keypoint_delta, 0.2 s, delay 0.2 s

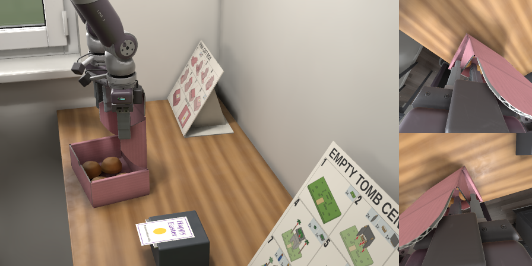R -175 637 1232, 0 100 0, 9 0 -100, 24. L -245 637 1384, 0 100 0, 71 0 -70, 24. Base. Camera 1673, 1 46 89, 100 -1 0

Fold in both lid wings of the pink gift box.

R500480491493499505511499496 L493480506499499490504499509 B500500500
